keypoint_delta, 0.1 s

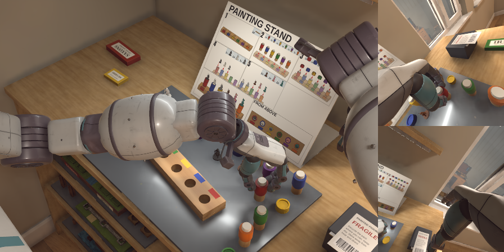R 326 597 622, 9 99 9, 82 -12 56, 119, tips 21 -14 152, 30 130 154, 6 130 155. L 177 931 757, 0 100 0, -98 0 -18, 23, tips 22 -36 153, 34 -79 154, 9 -80 154. Camera 997, 0 70 72, 100 0 0

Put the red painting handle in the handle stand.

R500500500t500500500i500500500 L496485499514500503485500497t502486496i499507498m500508498
